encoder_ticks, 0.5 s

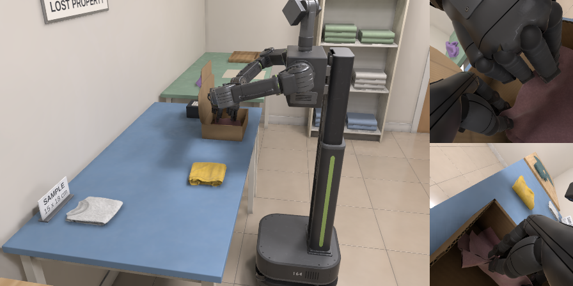R joints 70 63 -98 122 84 -38 -39, 388 -142 87, 14 0 -99, 0 100 0, 0, tips 12 29 106, 21 39 104, 4 40 106, -8 36 47, -18 35 43. L joints 76 8 -101 82 81 -38 -18, 472 -142 81, 13 0 -99, 1 100 0, 0, tips 11 -29 105, 21 -40 105, 5 -42 107, -9 -36 47, -18 -35 43. Torso joints 756. Base. Camera 154 1710 821, 16 -89 -42, -98 -17 -1
2846,2770,937,3442,3007,1613,1601,0,12,29,106,21,39,104,4,40,106,-8,36,47,-18,35,43,2914,2136,899,2979,2972,1615,1840,0,11,-29,105,21,-40,105,5,-42,107,-9,-36,47,-18,-35,43,756,0,0,2048

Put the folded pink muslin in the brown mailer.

2816,2798,931,3401,3066,1629,1495,0,14,47,99,18,33,102,4,33,102,-8,36,47,-18,35,43,2882,2067,901,2886,2979,1621,1810,0,14,-48,99,18,-32,102,4,-32,101,-9,-36,46,-18,-34,44,756,0,0,2048
